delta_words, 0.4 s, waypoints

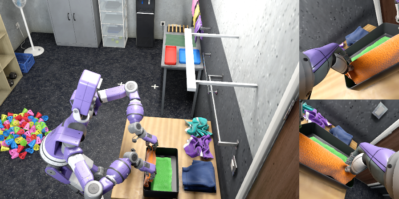R 35 1458 947, 8 100 0, 99 -8 -7, 5, tips 14 33 125, 23 53 126, 9 53 127, -13 49 122. L 48 1458 1153, 8 100 -1, -99 8 7, 3, tips 18 -38 124, 21 -59 126, 2 -54 126, -12 -49 121. Base. Camera 2391, 1 66 75, 100 -2 0

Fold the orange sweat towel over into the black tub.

R right 17 down 39 near 3 tipleft 1 close 5t506540481i496476488m496486493r501499499 L right 18 down 40 near 2 tipleft 1 close 3t502466482i499524489m503512494r500500500 B500500500
